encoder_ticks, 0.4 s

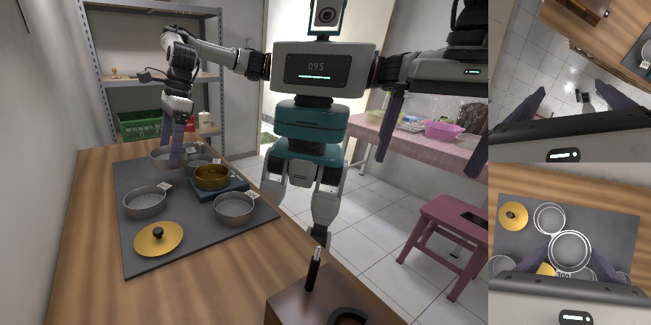R joints 117 55 -118 104 -92 80 -96, 506 -333 113, 21 -16 -97, -61 -79 0, 100. L joints 115 42 -101 85 -72 98 -137, 505 245 212, 0 0 -100, 0 -100 0, 128. Torso joints 350. Base. Camera 955 74 384, -83 -32 -46, -37 93 2
3378,2674,707,3228,1005,2953,959,100,3354,2521,903,3011,1227,3160,485,128,350,0,0,2048

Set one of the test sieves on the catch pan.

3365,2579,743,3310,1017,2955,1067,90,3355,2521,903,3011,1227,3161,485,128,349,0,0,2048
